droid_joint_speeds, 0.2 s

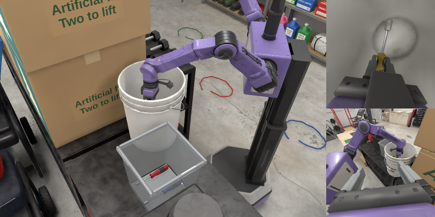R joints 146 47 62 88 28 -86 139, 440 -80 1459, -14 90 -41, 98 19 8, 94. L joints 140 15 3 82 -7 -73 22, 563 361 1100, -4 18 -98, -9 -98 -17, 25. Torso joints 842. Camera 331 1334 2045, 13 -71 -69, -98 -18 0

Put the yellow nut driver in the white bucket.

[0.00, 0.00, 0.00, 0.00, 0.00, 0.00, 0.00, 0.00, -0.46, 0.09, 0.18, -0.17, -0.21, -0.08, -0.44, 1.00, -0.001]
